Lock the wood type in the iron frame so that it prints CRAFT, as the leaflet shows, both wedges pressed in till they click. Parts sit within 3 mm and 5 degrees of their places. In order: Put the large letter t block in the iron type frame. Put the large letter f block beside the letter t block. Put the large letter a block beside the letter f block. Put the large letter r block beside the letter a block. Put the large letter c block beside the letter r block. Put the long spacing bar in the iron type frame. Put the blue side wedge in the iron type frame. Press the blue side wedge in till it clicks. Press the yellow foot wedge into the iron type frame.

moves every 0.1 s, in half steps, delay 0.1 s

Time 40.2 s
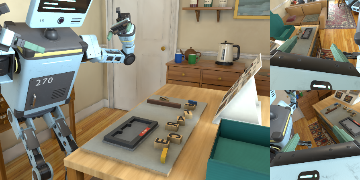C517 R412526458559540570573508433110e333565428 L477520567489538408413541527110e486564660

hold
B503498500
B511492500
B522485500
B533478500
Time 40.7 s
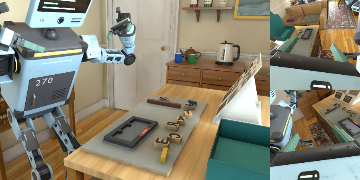C517 R413525454559540570573508433110e334565423 L478519563489537408413541527110e488564655

B542473500
B547470500
B549468500
B549467500
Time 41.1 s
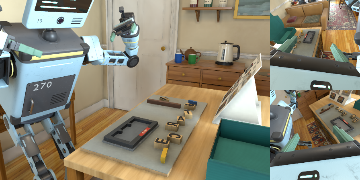C517 R420526430559540570573508433110e341565400 L486520539489538408413541527110e494564632

B546469500
B540473500
B531479500
B522486500
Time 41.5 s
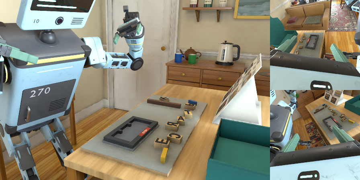C517 R425526408559540570573509433110e346565379 L491520517489538408413541528110e500564611

B511493500
hold
hold
hold
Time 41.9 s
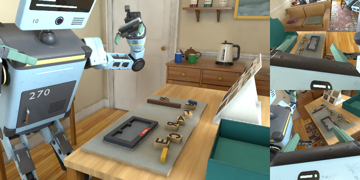C517 R426526406559540570574508433110e347565376 L492520515489538408413541528110e501564608

hold
hold
hold
hold
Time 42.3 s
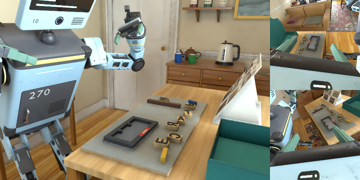C517 R426526406559540570573508433110e347565376 L492520515489538408413541528110e501564608

hold
L503502499
L508504498501498503500
L515506496503494507500
L522508493505490511500e506504495
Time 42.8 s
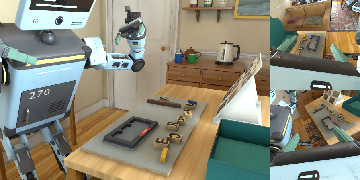C517 R426526406559540570573509433110e347565376 L494520514489538408411538526110e501564608

L528512490505488513500e511510488
L535516488504486515500e508512488
L543522486506484519500e508510488
L547526484507482522500e509514487
